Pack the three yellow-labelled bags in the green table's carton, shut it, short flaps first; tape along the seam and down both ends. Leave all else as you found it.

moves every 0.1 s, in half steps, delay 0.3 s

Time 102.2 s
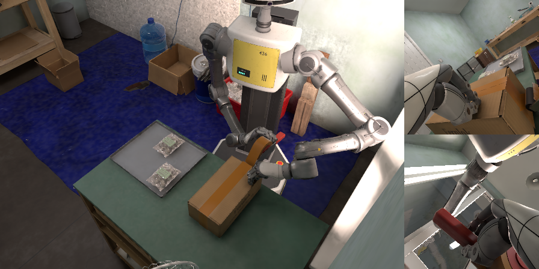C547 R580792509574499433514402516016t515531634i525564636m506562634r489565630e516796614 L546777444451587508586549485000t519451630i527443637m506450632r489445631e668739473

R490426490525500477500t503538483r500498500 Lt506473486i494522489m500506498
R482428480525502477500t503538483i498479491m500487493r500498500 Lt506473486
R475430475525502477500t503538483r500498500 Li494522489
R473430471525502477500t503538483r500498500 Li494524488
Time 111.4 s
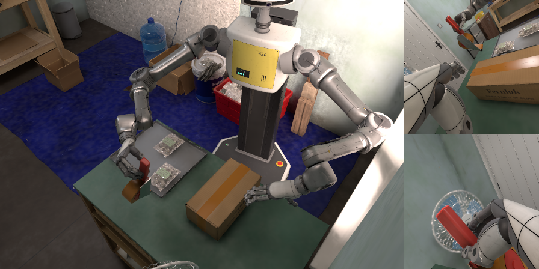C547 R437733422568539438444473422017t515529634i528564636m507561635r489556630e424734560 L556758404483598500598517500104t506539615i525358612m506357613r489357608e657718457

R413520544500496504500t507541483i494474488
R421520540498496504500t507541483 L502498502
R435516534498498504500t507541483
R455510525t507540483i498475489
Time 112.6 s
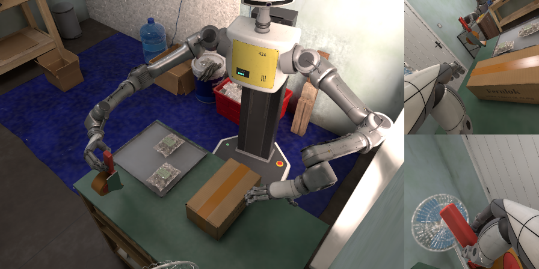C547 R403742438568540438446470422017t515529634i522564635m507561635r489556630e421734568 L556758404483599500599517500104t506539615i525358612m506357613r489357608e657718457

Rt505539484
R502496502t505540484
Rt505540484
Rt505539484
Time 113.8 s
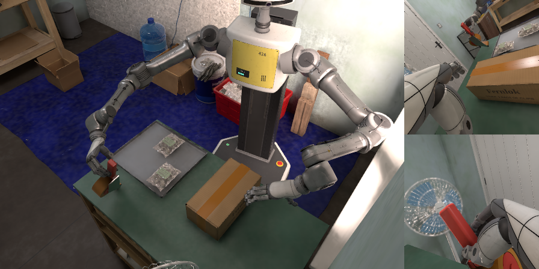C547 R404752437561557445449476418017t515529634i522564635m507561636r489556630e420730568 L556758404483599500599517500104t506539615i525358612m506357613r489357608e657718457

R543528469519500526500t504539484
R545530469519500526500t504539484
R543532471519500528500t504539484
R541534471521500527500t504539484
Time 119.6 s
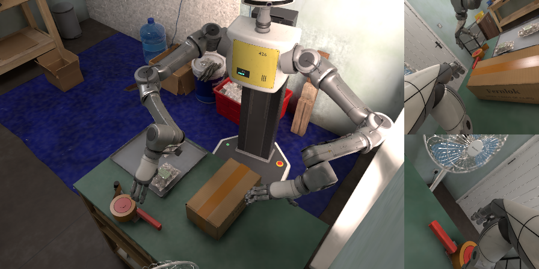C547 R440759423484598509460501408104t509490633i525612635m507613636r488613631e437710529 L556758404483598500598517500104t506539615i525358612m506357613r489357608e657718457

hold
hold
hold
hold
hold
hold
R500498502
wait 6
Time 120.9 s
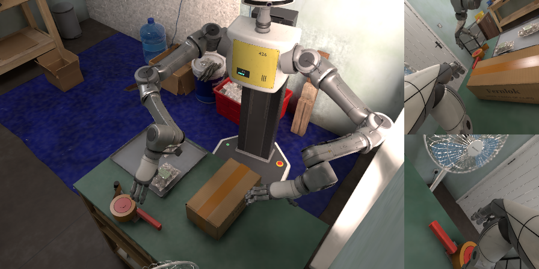C547 R441759423484598509460501408104t509490633i525612635m507613636r488613631e437710529 L556758403483598500598517500104t506539615i525358612m506357613r489357608e657718457

done
